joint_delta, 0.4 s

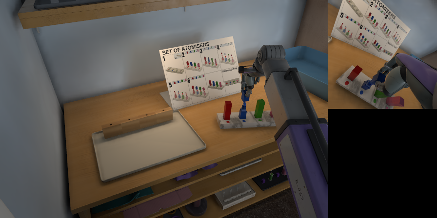R joints 42 112 147 2 -75 -2, 577 -451 962, 0 1 -100, 77 -64 0, 19, tips 14 28 122, 24 61 123, 6 63 123, -8 28 65, -17 31 57. Torso joints 432. Base. Camera 170 331 1466, 63 -52 -57, -66 -75 -5

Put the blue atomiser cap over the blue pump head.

R505492500500510495485t503524491i498488497m500489495r500500498l500500501 B500500500
